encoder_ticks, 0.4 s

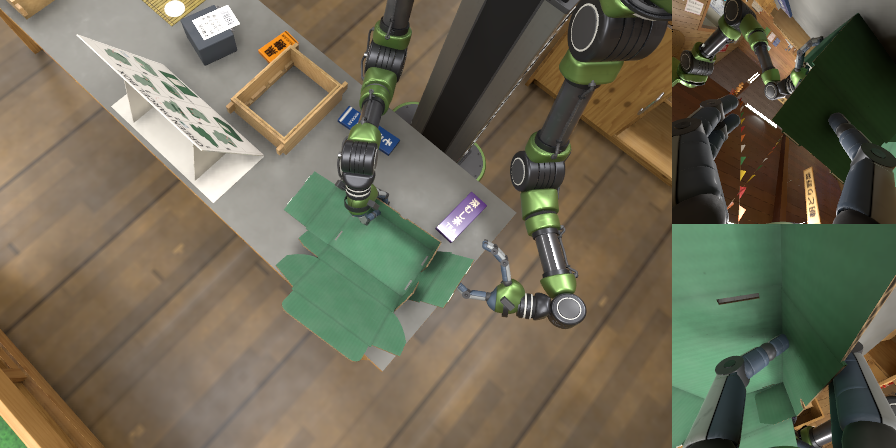R joints -28 13 98 10 -81 -152, 477 83 22, -32 33 -89, -94 -20 27, 0, tips 0 -2 142, 12 11 144, -12 12 144. L joints 47 14 81 72 -106 -147, 458 340 127, -1 -100 9, 80 -6 -60, 101, tips 0 60 146, 12 -57 147, -12 -57 147. Torso joints 567. Base. Camera 865 214 1167, -24 -16 -96, -67 74 5
1728,2197,3161,2160,1130,323,0,0,-2,142,12,11,144,-12,12,144,2581,2210,2972,2872,845,379,101,0,60,146,12,-57,147,-12,-57,147,567,0,0,2048

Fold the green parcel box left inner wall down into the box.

1730,2211,3126,2169,1115,327,0,0,14,134,12,-10,133,-12,-13,129,2493,2284,2794,2863,951,340,108,0,64,146,12,-64,147,-12,-64,147,566,0,0,2048
